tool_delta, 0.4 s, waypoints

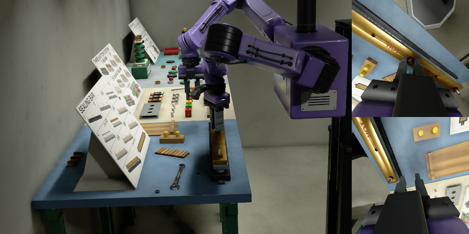R 32 509 1793, 0 100 0, -99 0 13, 26. L 107 566 1593, 0 100 0, 39 0 -92, 20. Base. Camera 655, -2 31 95, 100 6 0

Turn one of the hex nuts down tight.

R500500500 L500500500500500500486 B500500500
